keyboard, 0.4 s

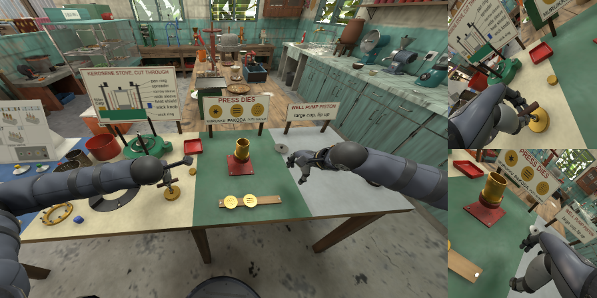R 275 456 359, 0 100 0, -12 0 99, 64, tips 15 7 124, 24 86 125, 6 86 125, -10 40 66, -21 39 59. L -216 483 337, 0 100 0, 39 0 -92, 9, tips 15 -34 124, 23 -59 126, 5 -58 125, -9 -41 61, -21 -40 55. Base. Camera 568, 0 68 73, 100 0 0

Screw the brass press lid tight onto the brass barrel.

L> d1 r6 w1 x9 ring 0 -1 -2 little -1 0 -2
